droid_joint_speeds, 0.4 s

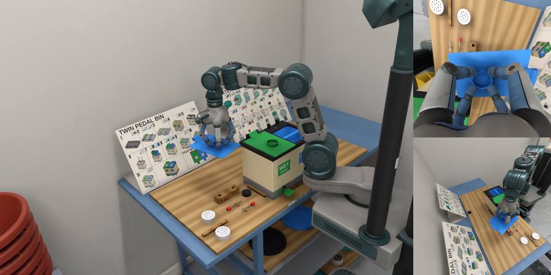R joints -35 7 12 86 -2 81 65, 530 280 249, 1 1 -100, 82 -57 0, 39, tips 0 -29 157, 29 0 157, 0 29 157, -29 0 157. Torso joints 575. Base. Camera -431 1003 926, 72 -50 -48, -61 -79 -10

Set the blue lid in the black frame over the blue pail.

[0.23, 0.18, -0.74, 0.58, -0.07, 0.17, -0.18, 0.85, 0.000, 0.000, 0.000, 0.000, 0.000, 0.000, 0.000, 0.000, 0.000, 0.000, 0.000, 0.000, 0.000, 0.000, 0.000, 0.000]
